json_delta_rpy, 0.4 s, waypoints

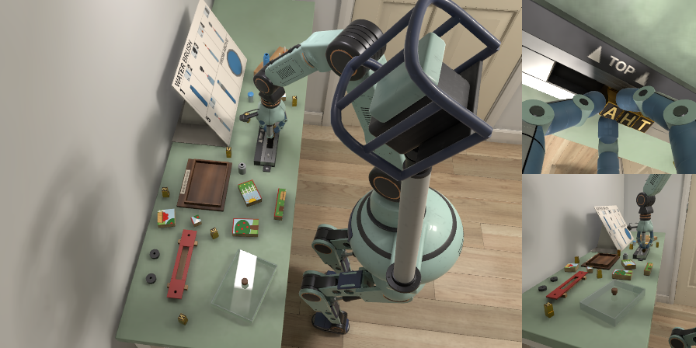R 360 -168 45, -1 -7 -100, 18 -98 7, 13, tips 0 -12 145, 14 8 147, -14 7 147. Base. Camera 90 792 1243, 17 -54 -82, -95 -30 0

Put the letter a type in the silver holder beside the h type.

{"arm": {"position": {"x": 0.1, "y": -0.1, "z": 14.0}, "rotation": {"roll": 0.0, "pitch": 0.0, "yaw": 0.5}, "grip": 0.30, "thumb": {"thumb_x": 0.0, "thumb_y": -16.7, "thumb_z": 0.9}, "index": {"index_x": 14.5, "index_y": 8.6, "index_z": 0.0}, "middle": {"middle_x": -14.7, "middle_y": 9.7, "middle_z": -1.0}}}
